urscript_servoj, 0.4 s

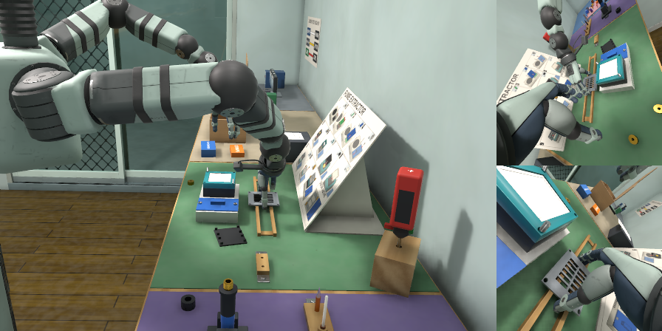R joints 103 35 48 87 18 -15 -89, 558 -140 16, 0 0 -100, 50 86 0, 81, tips 13 -8 104, 20 85 105, 5 88 105, -9 34 56. L joints 123 22 44 89 14 -33 -81, 534 42 151, 0 0 -100, -20 98 0, 66, tips 13 0 105, 20 -79 105, 5 -79 105, -8 -34 55. Torso joints 714. Base. Camera -9 -966 495, 49 79 -36, 85 -52 3
servoj([1.8018, 0.6180, 0.8403, 1.5183, 0.3215, -0.2579, -1.5570]) # right
rq_move(0) # right
set_thumb([0.013, -0.008, 0.104]) # right
set_index([0.020, 0.085, 0.105]) # right
set_middle([0.005, 0.088, 0.105]) # right
set_ring([-0.009, 0.034, 0.056]) # right
servoj([2.1463, 0.3834, 0.7659, 1.5589, 0.2413, -0.5674, -1.4147]) # left
rq_move(46) # left
set_thumb([0.013, 0.000, 0.105]) # left
set_index([0.020, -0.079, 0.105]) # left
set_middle([0.005, -0.079, 0.105]) # left
set_ring([-0.008, -0.034, 0.055]) # left
set_torso([0.714])
set_base([0.000, 0.000, 0.0000])

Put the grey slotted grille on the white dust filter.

rq_move(56) # right
set_thumb([0.012, -0.003, 0.104]) # right
set_index([0.020, 0.082, 0.105]) # right
set_middle([0.005, 0.082, 0.106]) # right
set_thumb([0.013, 0.001, 0.105]) # left
set_index([0.020, -0.078, 0.105]) # left
set_middle([0.005, -0.080, 0.105]) # left
set_base([0.000, 0.000, 0.0001])
